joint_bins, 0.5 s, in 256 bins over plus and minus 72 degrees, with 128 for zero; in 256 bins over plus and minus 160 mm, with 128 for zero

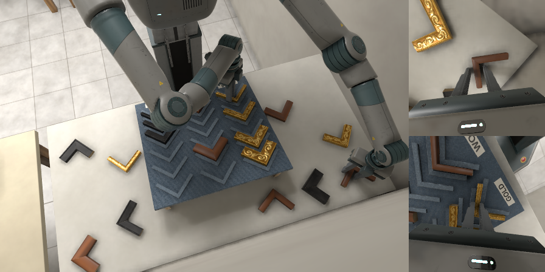R joints 67 -13 -116 115 -128 91 90, 285 145 68, 21 0 -98, -69 70 -15, 13. L joints 59 34 -61 34 -113 75 127, 722 500 19, -1 0 -100, 76 65 -1, 38. Torso joints 892. Base. Camera 818 -104 1086, -36 9 -93, 28 96 -2

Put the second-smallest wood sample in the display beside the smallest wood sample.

129 128 129 130 128 128 128 55 128 130 128 134 127 130 131 0 128 128 128 128
